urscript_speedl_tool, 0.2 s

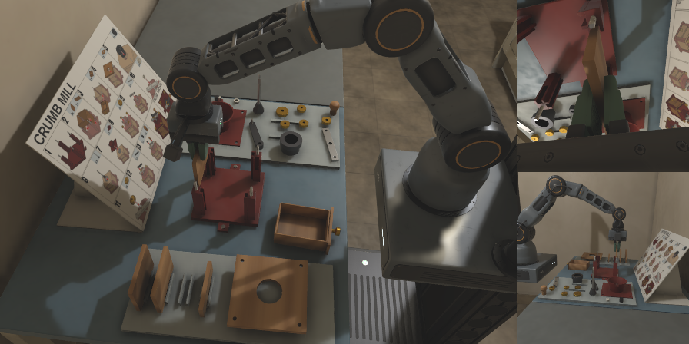R -111 630 587, 0 100 0, -99 0 11, 7. Base. Camera 782, 1 77 64, 100 -2 0

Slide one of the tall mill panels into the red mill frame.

speedl(in_tool([0.000, 0.000, 0.023, 0.00, 0.00, 0.00]), a=5)
rq_move(255)
set_base([0.000, 0.000, 0.00])
